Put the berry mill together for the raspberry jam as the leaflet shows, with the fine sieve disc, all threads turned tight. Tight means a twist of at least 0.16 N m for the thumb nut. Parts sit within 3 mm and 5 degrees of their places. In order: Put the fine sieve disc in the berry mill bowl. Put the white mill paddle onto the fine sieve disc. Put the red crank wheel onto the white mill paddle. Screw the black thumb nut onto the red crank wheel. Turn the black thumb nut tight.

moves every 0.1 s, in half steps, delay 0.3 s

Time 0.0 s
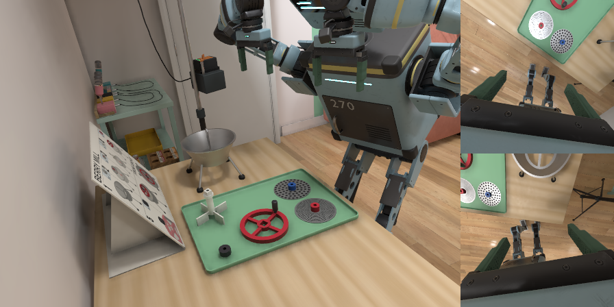C526 R515566526500600499435500576110e496538596 L562568458500600500434500575110e628534426

hold
B501501500
B502504499
B504508498
B506513497
B509517496
B511521495
B512524495
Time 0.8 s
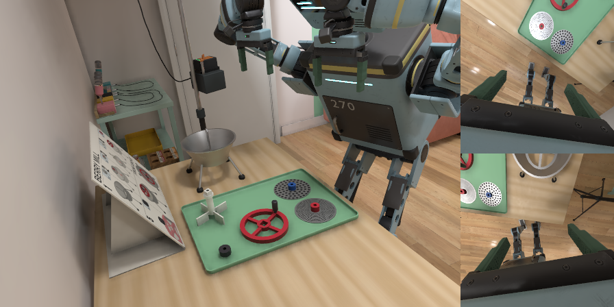C526 R515566525500600499435501576110e496538595 L562567457500600500435500576110e628534424

B514526494
B516529493
B517532492
B517534492
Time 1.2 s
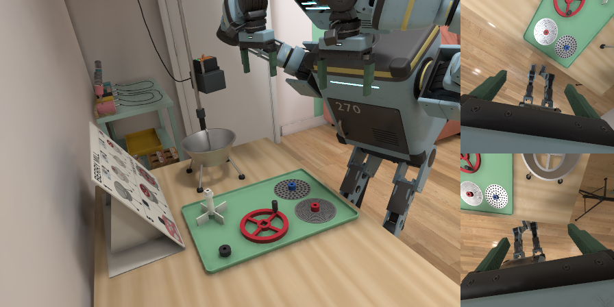C526 R518566515500600499436501577110e500538584 L563568446500600500436500577110e629534411

B518535492
B519536492
B519537492
B520537491
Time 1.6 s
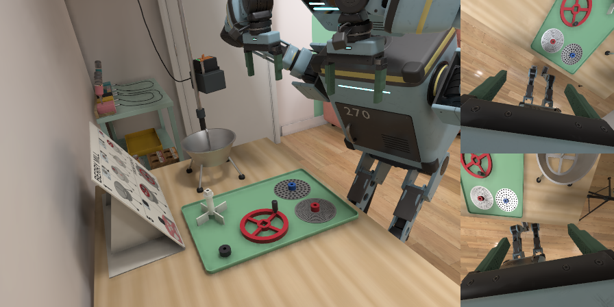C526 R520566503500600499438501578110e504538574 L564568434500600500437500578110e629534399

B520537491
B519536492
B518535492
B517533492
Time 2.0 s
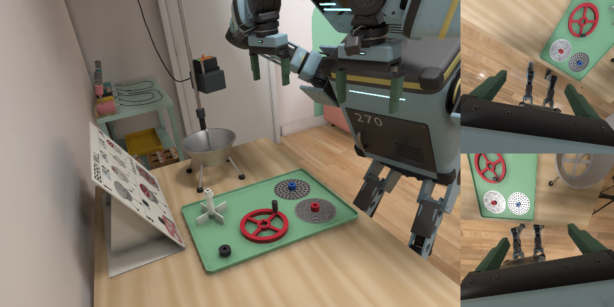C526 R523566488500600499440501580110e508538559 L565568417499600500439500580110e629534381

B516531493
B515528494
B513525494
B511522494
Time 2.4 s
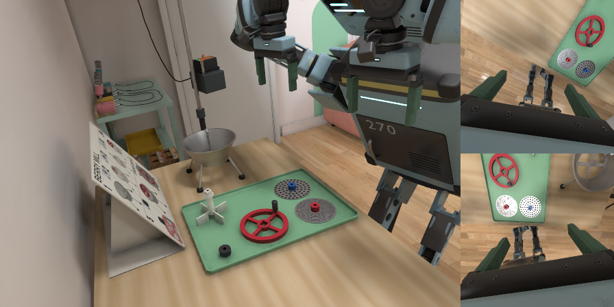C526 R525566472500600499442500582110e513538542 L566568400499600500442500581110e628534360

B510519495
B508515497
B506511498
B503507498
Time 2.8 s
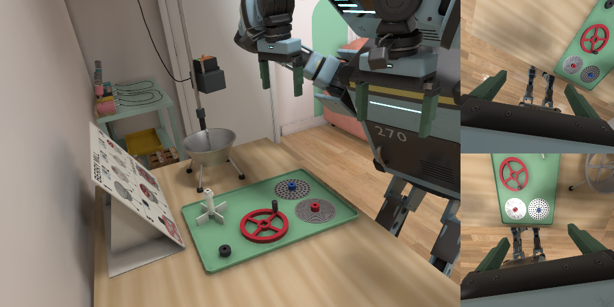C526 R527566462500600499444500583110e515538534 L566568390499600500443500582110e628534351

hold
hold
hold
hold
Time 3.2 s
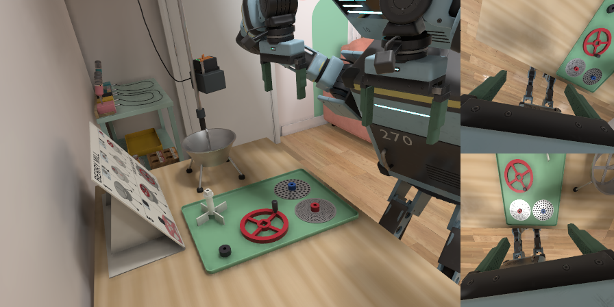C526 R527566457500600500444500583110e517538529 L566568384499600500444500583110e628534345

hold
hold
hold
hold
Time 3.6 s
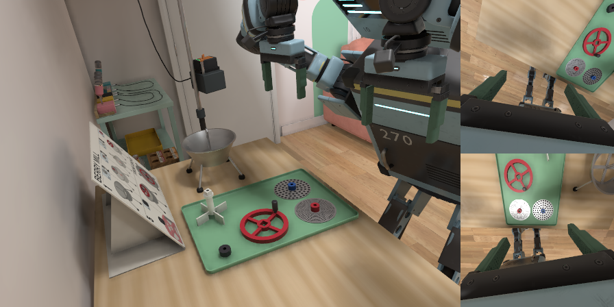C526 R527566458500600499444501583110e517538530 L566568385499600500444500583110e628534345

R503516495502502498460
R508536489502504498460
R513564480505506493460
R516586473506510489460e482522476
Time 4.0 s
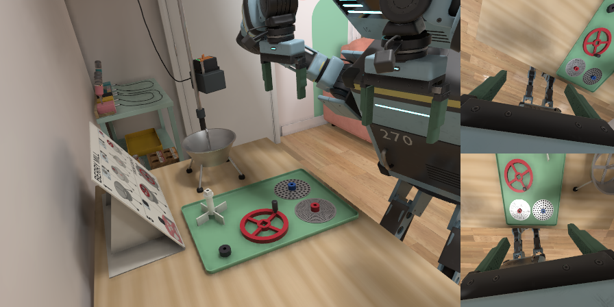C526 R527566458500600499445501583110e517538529 L566567385499600500444500583110e628534345

R520598469508514487467e481524468
R522602469508518485500e479532465
R522602469508518483500e476538463
R520600469509518480500e478540461
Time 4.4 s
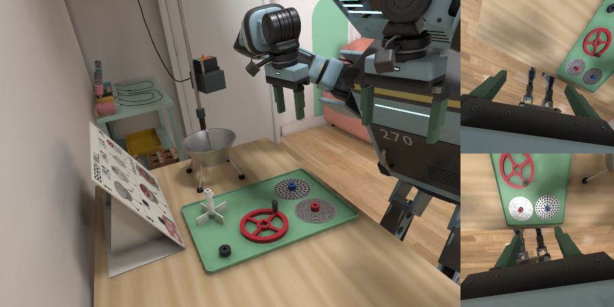C526 R530582453506600503450500587056e514541526 L566568385499600500444500583110e628534345

R521600467507518481500e480544458
R521600467506516483500e482546458
R520590469504514485500
R520580471502512488500
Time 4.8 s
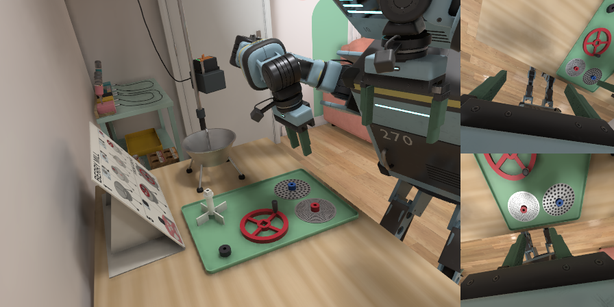C526 R536608444523597509464500593044e508552515 L566568385500600500444500583110e628535345

R515560480501508494500
R508536487502504498500
R503516493
hold
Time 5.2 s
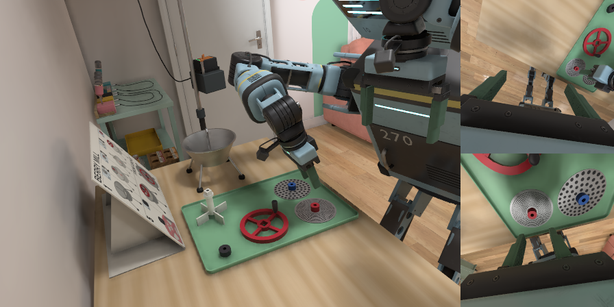C526 R539624439532594509472500596044e505560508 L566568385499600500444500583110e628535345

hold
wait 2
R500516500
R500536500
R500556500500500498500e495522495
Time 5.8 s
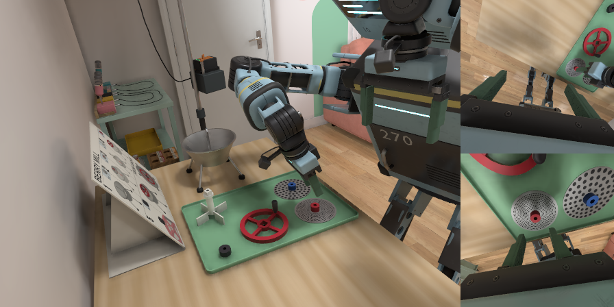C526 R540627437533594509473500596044e505562506 L566568385499600500444500583110e628535345

R498564500
R500552500
R500532500
R500514500
